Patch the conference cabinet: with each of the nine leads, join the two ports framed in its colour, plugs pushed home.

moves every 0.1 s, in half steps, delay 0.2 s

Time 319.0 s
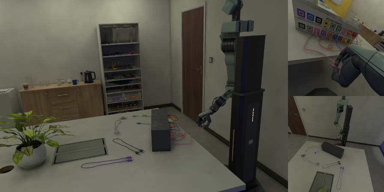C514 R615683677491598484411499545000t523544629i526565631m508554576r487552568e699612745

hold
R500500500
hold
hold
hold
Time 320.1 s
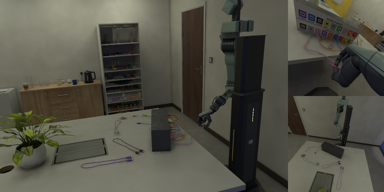C514 R612680678491598484413500549000t522544629i526565631m508554576r487552568e700613742

R456464521497534505500
R460470520497536505500
R462476520497536505500
R464480519497536505500
R466484518497536505500
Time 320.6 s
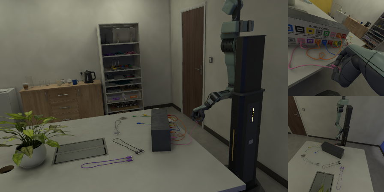C514 R600671685483597484431499573000t522544629i526565631m508554576r487552568e697616732

R466486518497536505500
R466488518497536503500
R466492520497536503500
R466494520497536505500
R466498520497536505500
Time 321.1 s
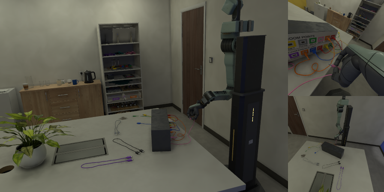C514 R590667690474596488460501592000t522544629i526565631m508554576r487552568e689619722

R466498520497534503500
R463500523499534502500
R461502524499536502500
R457504523497536505500t502510496i502486490
R452508522497534505500
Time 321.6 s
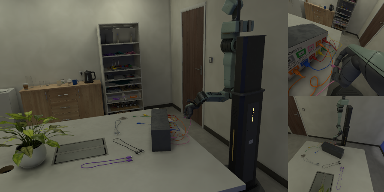C514 R578667697467594496497503600000t522544629i526565631m508554576r487552568e677621713

R447512524497532503500
R442516523497528503500
R451518517499518502500
R465516508500510500500
R480510504
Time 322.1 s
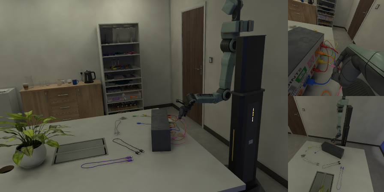C514 R565671703464593502521506598000t523544629i525565631m508554576r487552568e662620706

R490504501
hold
R500500500
hold
hold
hold
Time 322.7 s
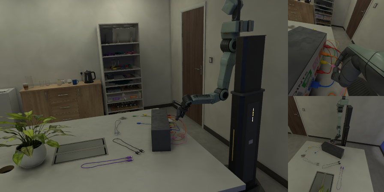C514 R562673704465593502523506597000t523544629i525565631m508554576r487552568e658620705

R496500501499498498500
R490498501500496494500
R487498500500494487500
R487498500501492483500
R486498502501490477500
R484498503501488475500
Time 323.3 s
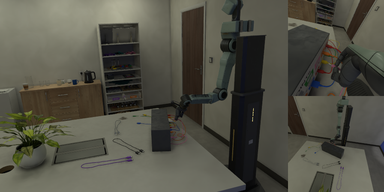C514 R560673704473596501519504598000t523544629i525565631m508554576r487552568e654619703

R484498501501488477500
R482498501501490483500
R478498502500496492500
R477498501
R484498501500500500500
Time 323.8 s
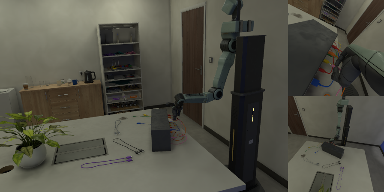C514 R555672704490600500510501599000t523544629i525565631m508554576r487552568e643616701

R490500501
hold
hold
R500498500
hold
hold
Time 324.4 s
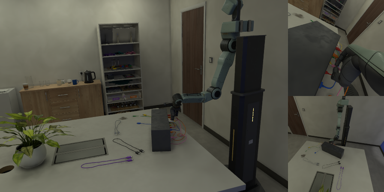C514 R553672704490600500510501599000t523544629i525565631m508554576r487552568e641615700

R498500499500502500500
R496500499t500510496
R494498500500502500500
R494500502
R494500502
R496500499
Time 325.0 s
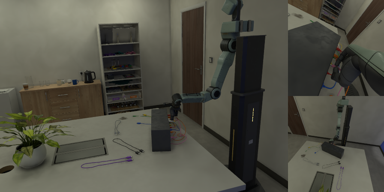C514 R551672704490600501512501599000t523544629i525565631m508554576r487552568e639614700

R494500500
R494500500
hold
hold
hold
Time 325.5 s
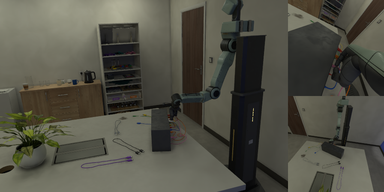C514 R551672704490600501512501599000t522544629i525565631m508554576r487552568e638614699

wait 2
R502500501500498500500
R509500502500496500500
R513502500
hold
R504500501
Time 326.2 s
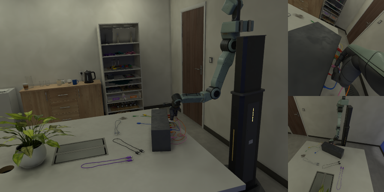C514 R552673704490600500510501599000t522544629i525565631m508554576r487552568e641615700

hold
hold
hold
hold
hold
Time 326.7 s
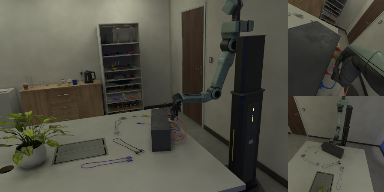C514 R552673704490600500510501599000t522544629i525565631m508554576r487552568e641615700

hold
R499498498500502500500
R497496497499506498500
R497494497
R498494499
R498496499500502500500
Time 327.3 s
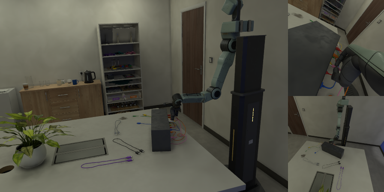C514 R552672704491600500513501599000t522544629i525565631m508554576r487552568e639614700

R494498500
R494500500
R494500502
R492500502
R494502502
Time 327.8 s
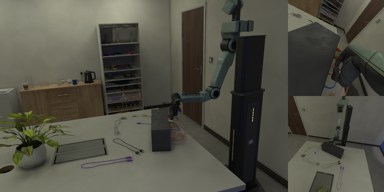C514 R551671704491600501514501599000t522544629i525565631m508554576r487552568e638613699

R494500500
hold
hold
hold
R501500502
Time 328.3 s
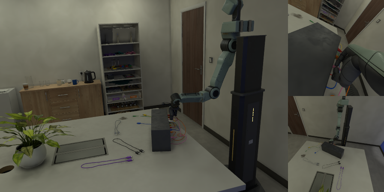C514 R550672704491600501514501599000t521544629i525565631m508554576r487552568e637613699

hold
hold
hold
hold
hold
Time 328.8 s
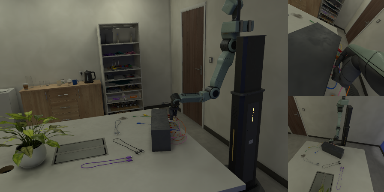C514 R550672704491600501513501599000t521544629i525565631m508554576r487552568e637613699

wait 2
R496502501t504518491i505480484m500500501
R494502500t505526484i507474477
R492502500500502500500t506527484
R490502501500504500500i507473476
R490500503500506500500m500501499
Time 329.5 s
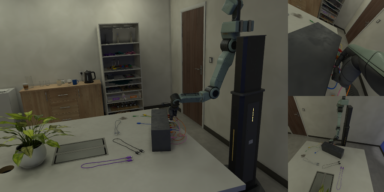C514 R549672704491600501514501599000t521544628i525565631m508554576r487552568e636613699

R492500502
R490498503498504501500
R488498503
R486500502
R486498502
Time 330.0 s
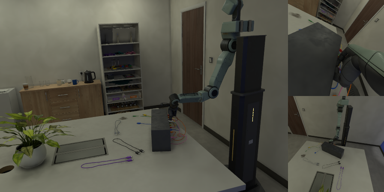C514 R548672704491600500517501599000t521544628i525565631m508555576r487552568e634612698

R484498503
R486500502
hold
hold
hold
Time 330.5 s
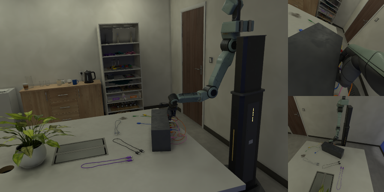C514 R547672704491600500517501598000t520545628i525565631m508555575r487552568e633611698

R488498501
R484498503
hold
R486498502t507528482i507473480
R492498502
R498500501t505522487i505479485
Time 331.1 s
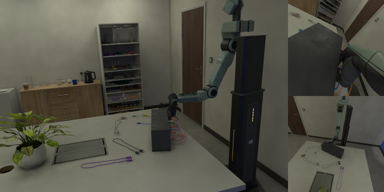C514 R547672704491600500517501598000t520545628i525565631m508555575r487552568e632611698

R500500500t502508496i502492495
R499498498t500499500i500500499
R501490498i500501499
R505478496t500499499
R509456495501496502500t500498499i500500499
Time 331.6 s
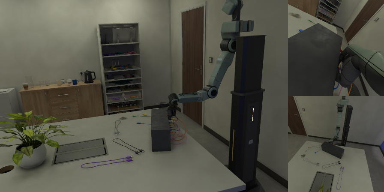C514 R547671704491600500518501598000t520544629i525567632m508555575r487552568e633611698

R513440496501492504500t500496500i499504500m500499503r500499502
R516438497502484506500t501496501i499506500m500498508r500498506
R515444500501476510500t502498501m500498509r500499506
R511452503500470513500m500499509r500499507
R511458503502468514500m499500506r500499506
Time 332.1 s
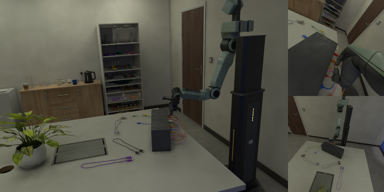C514 R550655703484599499503502600003t521540629i524572631m508552584r487550573e641615700

R511462503500468515500m499500503r500498505
R509466503498470515500m500500502
R509468503498470515500
R509468503498470513500
R511468503497472511500
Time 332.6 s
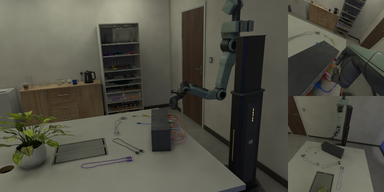C514 R552646703473596492476501597003t522540629i524573631m508552589r487548579e656619705

R511472501497478511500
R507480502498484509500
R504488501497490505500
R502494499
hold
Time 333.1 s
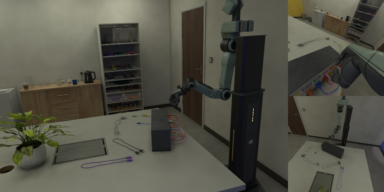C514 R554639703468593484457500590003t522540629i524573631m508552589r487548579e665621709

hold
hold
B500500504
B499500510
B499500517
B499500524
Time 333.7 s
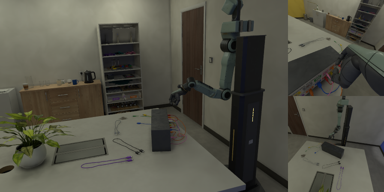C514 R554639703468593484457501590003t522540629i524573631m508552589r487548579e665621708

B499500531
B498500537
R499500498 B497500542
B497500547
B497500552
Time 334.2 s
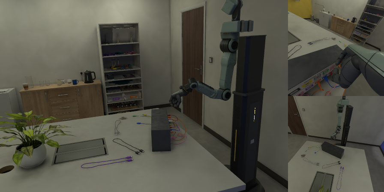C514 R554639685470593480445501584003t522540629i524573631m508552589r487548579e664621705

B497500556
B497500559
B497500562
B497500565
B496500567
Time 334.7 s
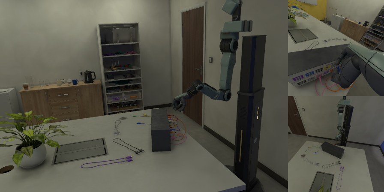C514 R559639658474593474430501571003t522540629i524573631m508552589r487548579e663621699

B496500567
R502500499500498500500 B496500567
B497500566
B497500565
B496500562
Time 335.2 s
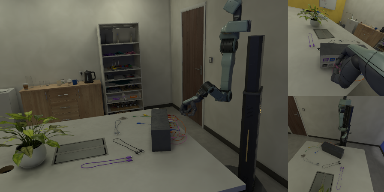C514 R574639626482593469414500550003t522540629i524573631m508552589r487548579e663621692

B496500559
B497500556
B497500552
B497500548
B498500542
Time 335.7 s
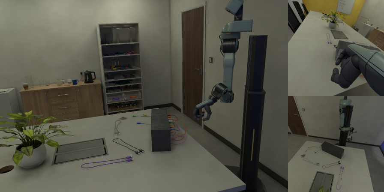C514 R595639599491593465404500527003t522540629i524573631m508552589r487548579e665621686

B498500536
R498500501 B498500530
B499500524
B499500517
R497498503500502500500 B499500510
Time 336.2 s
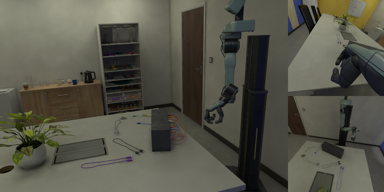C514 R609639587495593464401500514003t522540629i524573631m508552589r487548579e667621683

B500500504
R500500500 B505500503
B512500505
B520500509
B527500512
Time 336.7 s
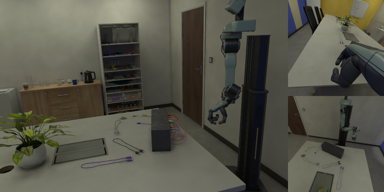C514 R610639585496593464401500512003t522540629i524573631m508552589r487548579e665621682

B534500515
B541500518
B547501522
B551501525
B555501525
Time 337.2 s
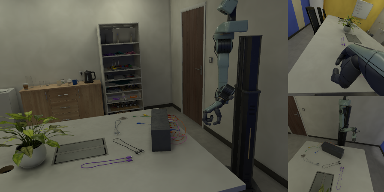C514 R598639583498593464400500507003t522540629i524573631m508552589r487548579e645621683

R500500500 B558501526
B560501528
B561502529
B561502529
B561502527
